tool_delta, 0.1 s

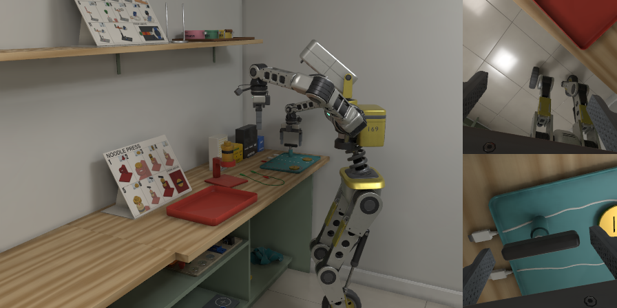R 349 667 2842, 0 100 0, 88 0 -48, 105. L 106 371 1933, 0 100 0, 4 0 100, 110. Base. Camera 757, 0 25 97, 100 1 0

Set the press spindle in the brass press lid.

R500500510500500500500 L500500500
